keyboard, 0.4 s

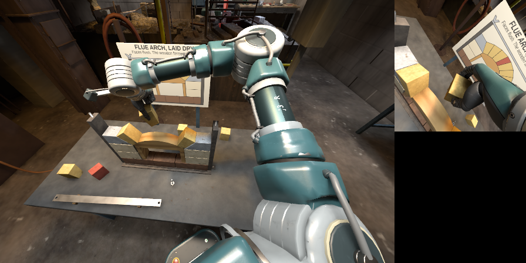R -207 353 419, 13 99 5, -31 0 95, 51, tips 14 14 124, 24 79 125, 6 80 125, -10 42 56, -22 42 51. Base. Camera 683, 0 75 66, 100 0 0

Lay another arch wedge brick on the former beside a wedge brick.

> a45 f15 s39 i1 e18 l4 x15
